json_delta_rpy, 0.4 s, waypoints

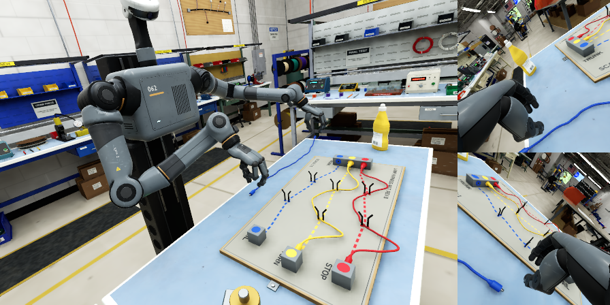R 437 20 85, -1 0 -100, 100 3 -1, 27, tips 17 25 123, 26 69 125, 6 69 125, -13 40 66. L 453 593 86, 1 0 -100, -99 -16 -1, 28, tips 17 -25 123, 26 -69 124, 6 -69 125, -13 -40 67. Base. Camera 829 -554 454, -61 72 -35, 79 59 -16

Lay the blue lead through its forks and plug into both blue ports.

{"right": {"position": {"x": -45.0, "y": 37.0, "z": -30.5}, "rotation": {"roll": -0.4, "pitch": 0.1, "yaw": -0.4}, "grip": 0.28, "thumb": {"thumb_x": -0.1, "thumb_y": 0.1, "thumb_z": 0.0}, "index": {"index_x": 0.1, "index_y": -0.1, "index_z": 0.0}, "middle": {"middle_x": 0.0, "middle_y": 0.6, "middle_z": 0.1}, "ring": {"ring_x": -0.3, "ring_y": 0.6, "ring_z": -0.7}}, "left": {"position": {"x": -38.8, "y": 98.1, "z": -32.4}, "rotation": {"roll": 0.5, "pitch": -0.1, "yaw": 1.8}, "thumb": {"thumb_x": 0.1, "thumb_y": 0.2, "thumb_z": 0.0}, "index": {"index_x": -0.2, "index_y": 0.0, "index_z": 0.0}, "middle": {"middle_x": 0.0, "middle_y": -0.6, "middle_z": 0.1}, "ring": {"ring_x": 0.0, "ring_y": 0.0, "ring_z": 0.1}}, "base": {"forward": -0.1, "left": 0.0, "turn_left": 0.0}}
